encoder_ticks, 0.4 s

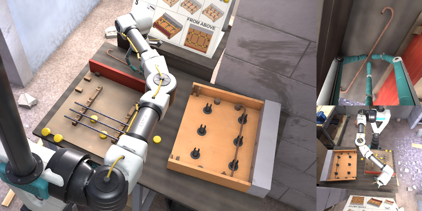R joints 91 5 -91 53 88 -87 -121, 743 -2 21, -1 0 -100, -98 18 2, 19, tips 0 -16 200, 14 8 200, -14 8 200. Torso joints 280. Base. Camera -236 -400 1243, 55 16 -82, 37 -93 6
3088,2102,1010,2652,3052,1063,672,19,0,-16,200,14,8,200,-14,8,200,280,0,0,2048

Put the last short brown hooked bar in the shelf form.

3078,2114,1009,2663,3046,1071,671,19,0,-16,199,14,8,200,-14,8,200,280,0,0,2048
